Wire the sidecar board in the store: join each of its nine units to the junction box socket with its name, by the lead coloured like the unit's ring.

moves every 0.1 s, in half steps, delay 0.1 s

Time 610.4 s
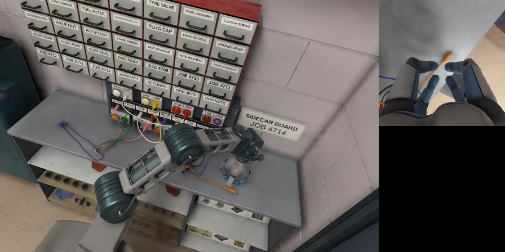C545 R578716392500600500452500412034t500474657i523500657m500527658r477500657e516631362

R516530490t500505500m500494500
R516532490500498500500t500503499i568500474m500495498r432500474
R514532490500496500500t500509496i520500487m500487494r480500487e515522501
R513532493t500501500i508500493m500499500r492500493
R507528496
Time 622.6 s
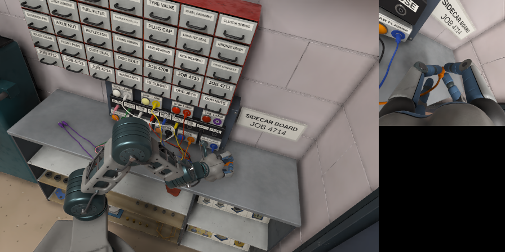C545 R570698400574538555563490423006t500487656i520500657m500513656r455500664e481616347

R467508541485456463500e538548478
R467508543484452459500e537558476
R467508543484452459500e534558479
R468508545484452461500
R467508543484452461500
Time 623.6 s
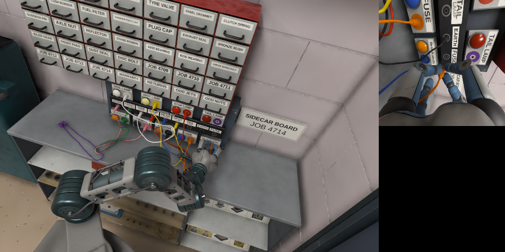C545 R554701423536521591571431488006t500487656i520500657m500513656r455500664e496637343

R509500545500498498500
R509498537
R509500527
R505500513
R501500504
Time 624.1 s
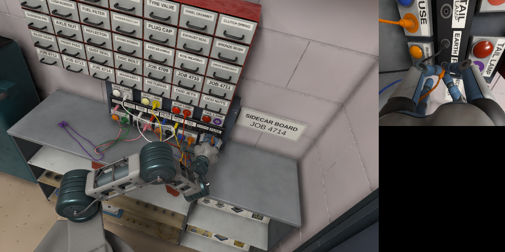C545 R556701433534521592570429490006t500487656i520500657m500513656r455500664e499639349

hold
hold
R501498506
R503498512
R505500513
R505500513
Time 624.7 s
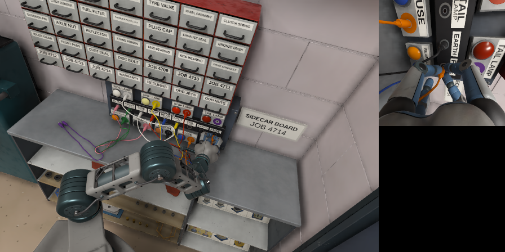C545 R557701435535521591570430490006t500487656i520500657m500513656r455500664e499639351

R503500512
R503500512
hold
R500500508
hold
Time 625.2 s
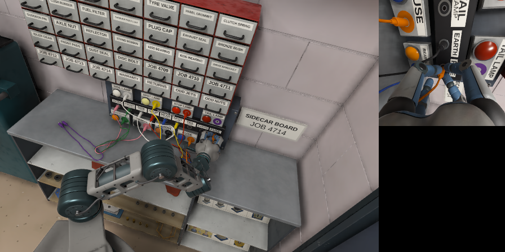C545 R558701436535521591570430489006t500487656i520500657m500513656r455500664e499639352

hold
Ri486500495r515500497
R500500508500500500500i484500493r520500496
Ri484500492r520500496
Ri484500490r519500494
Ri483500490m500471480r519500493
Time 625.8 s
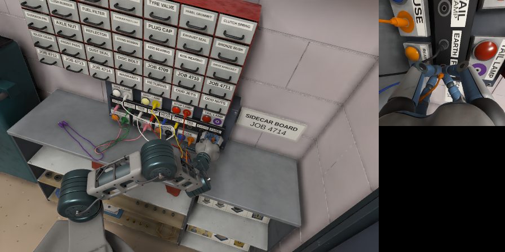C545 R558701436535521591570430489006t500487656i512500655m500513656r471500661e499639352

Ri484500490r518500492
Rr518500491
Rm500469479r518500490
hold
hold
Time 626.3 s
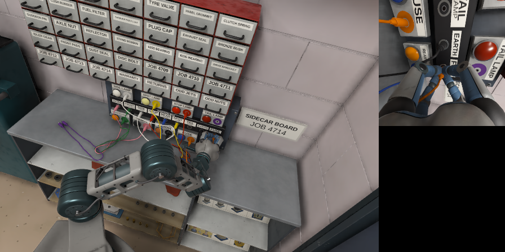C545 R558701436535521591570430489006t500489656i511500654m500514657r484500657e499639352

R499502513
R498502519
R497502523
R497504523
Rm500480489
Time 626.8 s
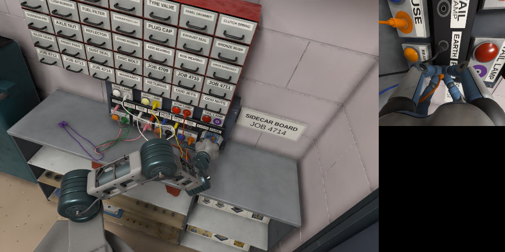C545 R558701438536521591570430489006t500489656i511500654m500514657r484500657e499639353

hold
hold
R501500514
R502500508
R502500501
R499500496
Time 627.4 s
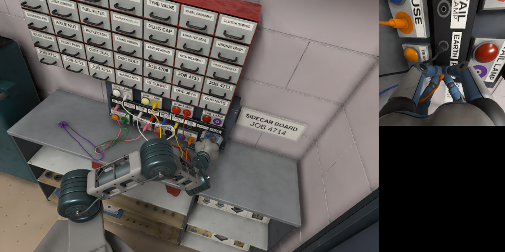C545 R557701438535521591570430489007t500489656i511500654m500515657r484500657e499639353

R499500496
hold
hold
Rt500495497i508500500m500508499r492500499
Rt500489498
Rt500489497i508500499m500508499r492500499
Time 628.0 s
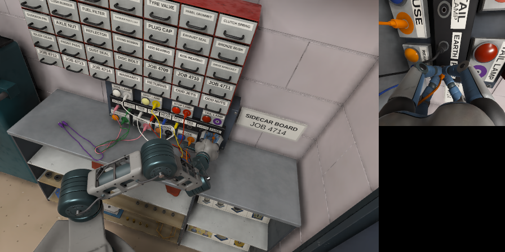C545 R557701437535521591570430489010t500489654i513500653m500518657r482500656e499639353

Rt500486499i508500499m500510500r493500500
Rt500491503i507500502m500505501r499500501
Rt500495504i504500503m500502501r501500501
Rt500499504i500500503r503500501
Ri499500503r502500501
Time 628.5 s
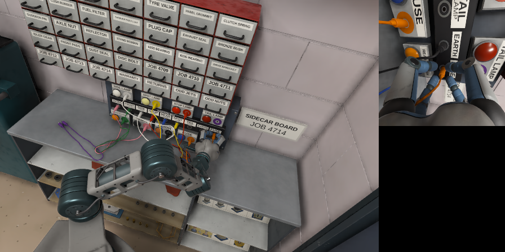C545 R557701437535521591570430489035t500473656i523500655m500527657r476500657e499639352

Rt500500501
hold
hold
R494500483
R489500464
R483498440
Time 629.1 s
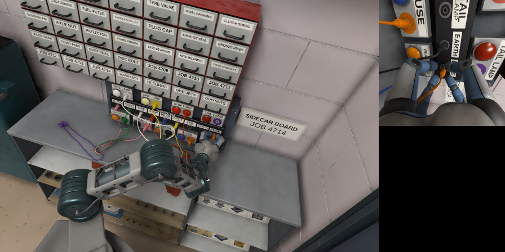C545 R556701435535521591570430489034t500473657i522500657m500526657r478500658e499639351

R477496423498500500500e479486449
R469482415492500502500e460464446
R457466418484498502500e440442451
R438450423474496502500
R417442430466494504500
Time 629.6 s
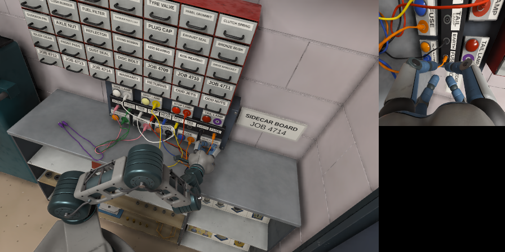C545 R546695412534531589571429498034t500473657i522500657m500526657r478500658e485626337

R392458453464494505500e366406492
R373484480467494506500e362428501
R365504502468492506500
R361514512471492507500
R362520517473492507500
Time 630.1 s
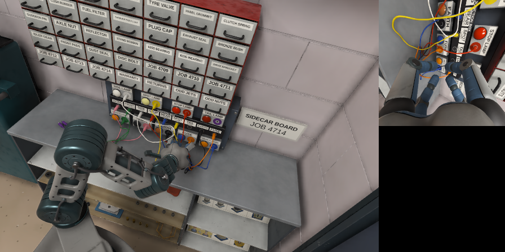C545 R517691406528555579573434520034t500473657i522500657m500526657r478500658e456610336

R363520519473492507500
R365520519473492507500
R367520518475492506500e420498452
R365520519474492504500e442500448
R362518517474494504500e457500459
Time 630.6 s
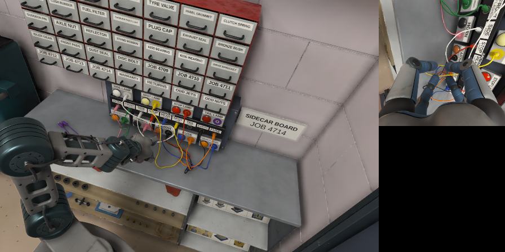C545 R480697410519573565574445539034t500473657i522500657m500526657r478500658e429607329

R367518520474494504500
R369520520475494506500
R375520519477494506500
R386518516479494505500
R408514512483494504500
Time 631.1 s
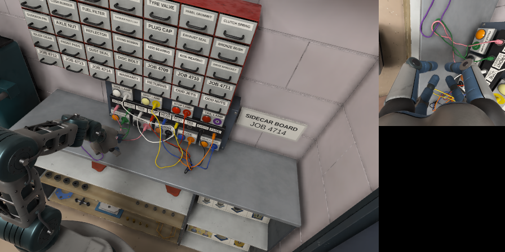C545 R442703414513588546573460555034t500473657i522500657m500526657r478500658e420607325

R433510510486496503500
R450508508490496502500
R460506506492498502500
R476504504
hold
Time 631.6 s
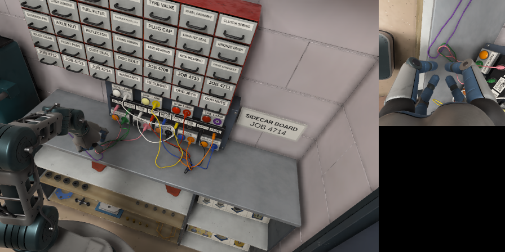C545 R429705416510592539572466560034t500473657i522500657m500526657r478500658e418608329

hold
hold
R484502502496498501500
R464506505494498501500
R440510509490496502500
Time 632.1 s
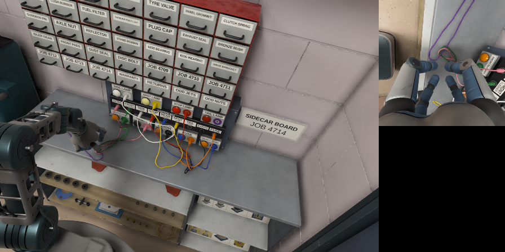C545 R425706417509593537572468562034t500473657i522500657m500526657r478500658e418609331

R420512509484494504500
R398516513481494505500
R380520515479494505500
R372522517477492506500e454538563
R372522517477492506500
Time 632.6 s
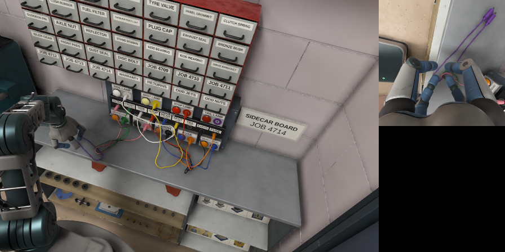C545 R400710419505597522570481569034t500473657i522500657m500526657r478500658e412612340

R378520516479492505500
R393518516481494505500
R415514513484496504500
R436510508489496505500
R454508505493496504500
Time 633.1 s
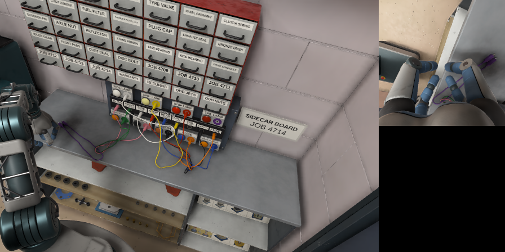C545 R372715422502600504566496575034t500473657i522500657m500526657r478500658e400624357

R468506506495498503500
R483502504
hold
R500500500
hold
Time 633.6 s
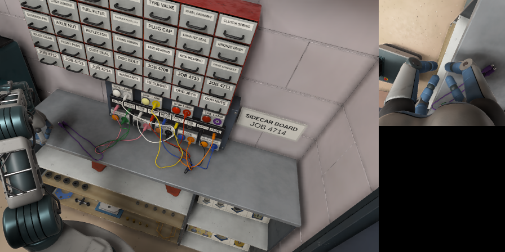C545 R366716422500600501565500576034t500473657i522500657m500526657r478500658e397628361

B501500500
B510500500
B525500500
R503502505498500500500 B538500500
B544500499
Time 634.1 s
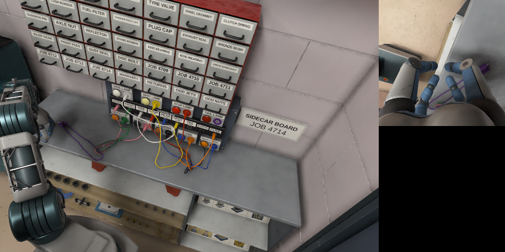C545 R368716429500600501565500576034t500473657i522500657m500526657r478500658e399628366

B541500499
B529500500
R499498496 B513500500
hold
hold
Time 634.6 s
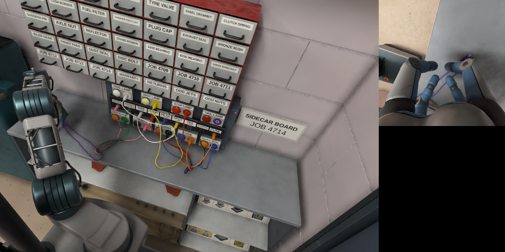C545 R373716444500600500565500576034t500473657i522500657m500526657r478500658e404628383

hold
hold
hold
R504500516
R509500535
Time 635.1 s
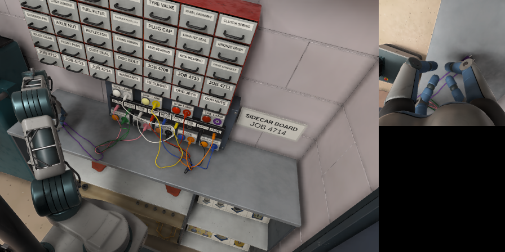C545 R373716444500600500565500576034t500473657i522500657m500526657r478500658e404628383

R515500554
R517500562
R512500550500502500500
R508502531
R503500514
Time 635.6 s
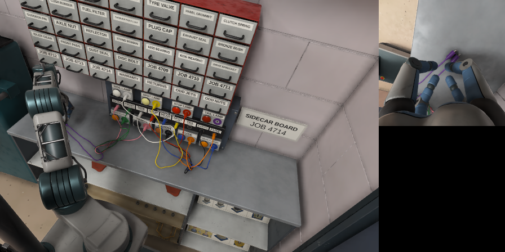C545 R376716458500600500566500575034t500473657i522500657m500526657r478500658e406635394

hold
hold
hold
hold
R489506507t500504500i537500507m500495500r463500507
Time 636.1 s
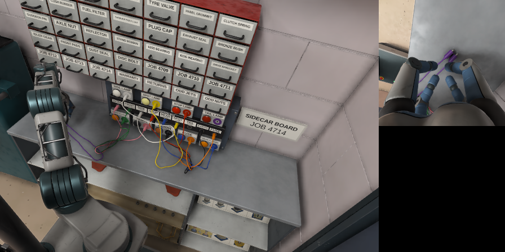C545 R376716458500600500566500575034t500473657i522500657m500526657r478500658e406635394

R477514514i602500480r398500480
R469520518500498500500t500504500m500495500
R469520518t500504500m500496500
R467522518t500502499i525500483m500496498r475500483
R466522521t500510495i503500498m500484492r497500498
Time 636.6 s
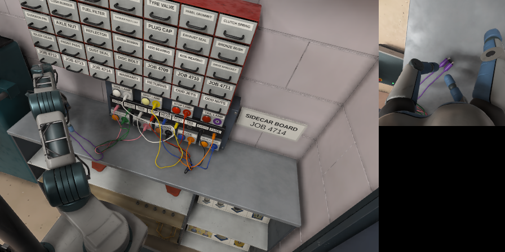C545 R370720462500600500565500576023t500479657i620500642m500521658r380500642e404642399

R466522521t500503499i502500499m500494498r498500499
R467522518t500509496i498500502m500486493r504500503
R475522514t500512494i493500505m500482489r506500505
R484522510t500497501i501500499m500503502r498500498
R493522504t500499501i498500501m500500501r501500501
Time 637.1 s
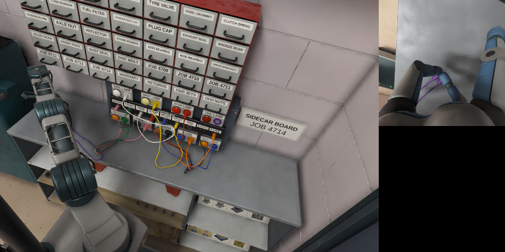C545 R362726466500600500565500576000t500490652i618500643m500504650r382500643e401656405

R498522500t500492505i506500495m500514507r494500495
R504516499500498500500
R510512500m500510505
R515506501
R518500500m500502501
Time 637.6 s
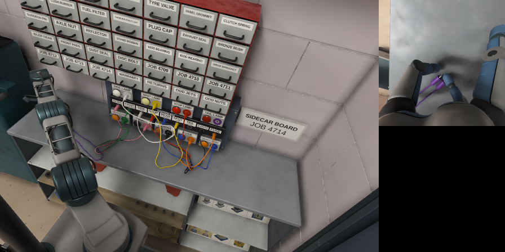C545 R362731467500600500565500576017t500481657i623500638m500517657r376500638e401659406

R520498497
R519500493e502478485
R516500490
R516498488
R518500487
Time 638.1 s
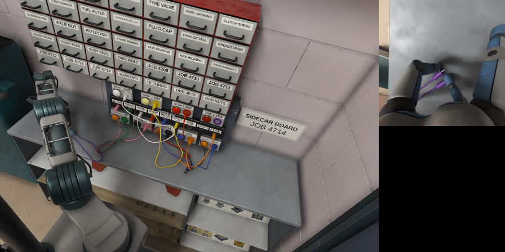C545 R367731465500600500565500576018t500481657i624500638m500519657r376500638e402653404

R515500486
R510504489
R503510495
hold
hold
Rt500504501m500496501
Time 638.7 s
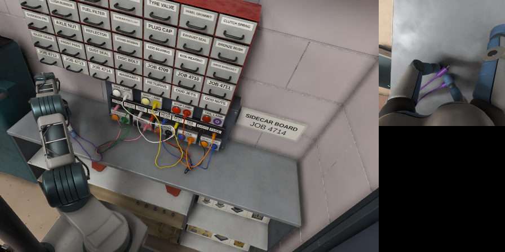C545 R370731463500600500565500576018t500481657i624500638m500519657r376500638e402648401

R502508500
Rt500504500m500496500
Rt500505500m500495500
Rt500501500m500494500
Rt500503499m500495498r501500500
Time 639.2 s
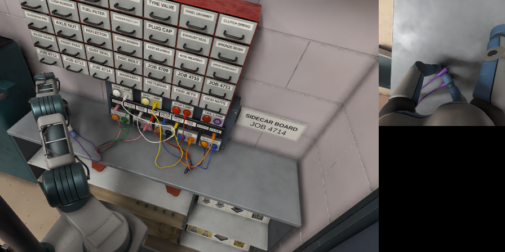C545 R370731463500600500565500576010t500486658i624500638m500515658r376500638e402648401

Rt500507495i495500504m500489493r503500503
Rt500512492i493500506m500484489r507500506
Rt500512493m500483489
Ri493500505m500484491r507500505
Rt500510495i493500505r507500505
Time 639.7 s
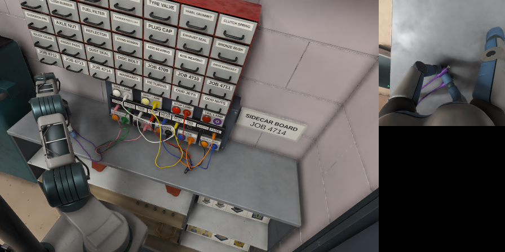C545 R370731463500600500565500576007t500487656i618500643m500513656r381500642e402648401

Ri493500505r507500505
Ri493500505r507500505
R500504498i493500505r507500505
R500494498i493500504r507500505
R501480496i493500504r507500504
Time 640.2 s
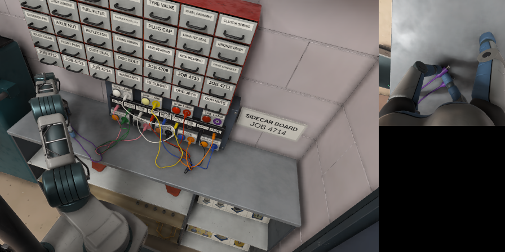C545 R370731463500600500565500576007t500487656i608500651m500513656r392500650e402648401

R507464488i493500504r506500503
R513456478i493500504r503500502
R523446459500498500500r504500502
R533436442
R541432432r501500500
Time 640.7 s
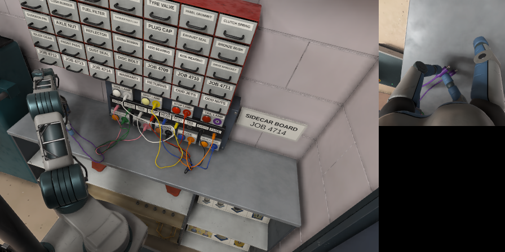C545 R372722458500600500564500577007t500487656i599500655m500513656r398500654e404638395

R549434432r501500500
R562440433r502500501
R577448438e535446425
R591460443498504499500
R598468447498508499500
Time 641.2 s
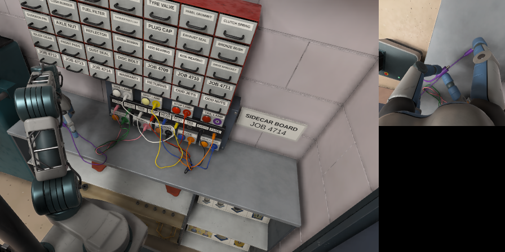C545 R388706441499600501564500577007t500487656i598500656m500513656r402500656e412619375

R603474452498508499500
R605476451500508498500
R605476451500508498500
R606476453498508499500
R606478455498510499500
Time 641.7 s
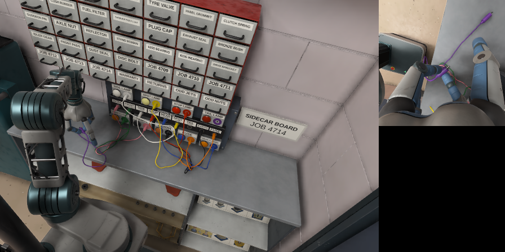C545 R415698427499600501569499572007t500487656i598500656m500513656r402500656e423610359

R607482457498512499500
R603484460498512499500
R601488465498514499500
R597490468500516498500
R596492470500518498500
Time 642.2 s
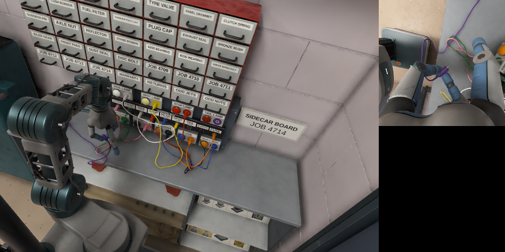C545 R442694416499600501576500564007t500487656i598500656m500513656r402500656e429606348

R594494473498520499500
R594498473498520499500
R596498472500520498500
R596496472500520500500
R596496472500522500500
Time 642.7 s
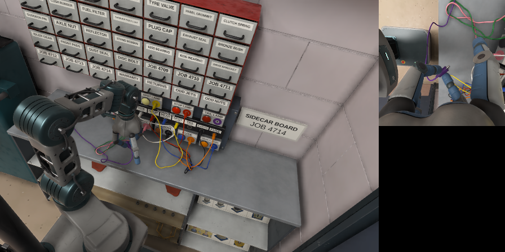C545 R470692408500600501588500548007t500487656i598500656m500513656r402500656e434606350

R594496473500522498500
R594496473498520499500
R594498473498520499500
R596498472500522500500
R594498473500522500500
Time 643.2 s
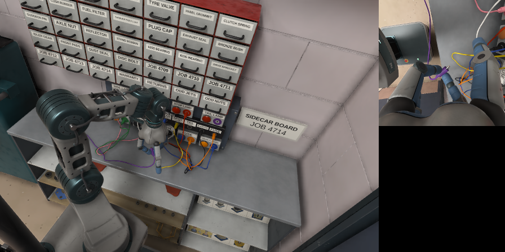C545 R493692401500600500595500532007t500487656i598500656m500513656r402500656e441606356

R593502475500522498500
R589504478500522498500
R585506479500522498500
R584508479500524498500
R582510480500526498500
